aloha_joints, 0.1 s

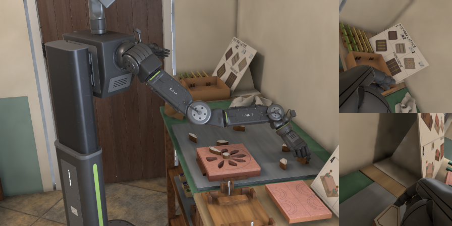R joints 19 42 26 54 -7 -63 87, 416 -747 53, 35 -15 -92, -40 -92 0, 23, tips 13 15 104, 13 65 105, 5 37 58, -8 33 52, -18 33 46. L joints 25 39 -19 126 -137 55 -69, 540 109 323, 34 -93 -15, -87 -37 33, 81, tips 13 10 103, 18 -89 104, 3 -89 105, -11 -90 102, -24 -88 86. Torso joints 787. Base. Camera -930 -1348 811, 66 65 -38, 69 -72 -3
[0.429, 0.674, -0.334, 2.194, -2.398, 0.962, -1.196, 1.00, 0.013, 0.010, 0.103, 0.018, -0.089, 0.104, 0.003, -0.089, 0.105, -0.011, -0.090, 0.102, -0.024, -0.088, 0.086, 0.335, 0.731, 0.446, 0.936, -0.127, -1.107, 1.526, 0.29, 0.013, 0.015, 0.104, 0.013, 0.065, 0.105, 0.005, 0.037, 0.058, -0.008, 0.033, 0.052, -0.018, 0.033, 0.046, 0.787, 0.000, 0.000, 0.000]

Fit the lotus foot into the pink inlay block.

[0.428, 0.675, -0.333, 2.196, -2.398, 0.962, -1.195, 1.00, 0.013, 0.010, 0.103, 0.018, -0.089, 0.104, 0.003, -0.089, 0.105, -0.011, -0.090, 0.102, -0.024, -0.088, 0.086, 0.113, 0.720, 0.578, 1.293, 0.019, -1.257, 1.377, 0.10, 0.014, 0.026, 0.103, 0.014, 0.055, 0.104, 0.005, 0.037, 0.056, -0.008, 0.034, 0.051, -0.018, 0.033, 0.045, 0.787, 0.000, 0.000, 0.000]
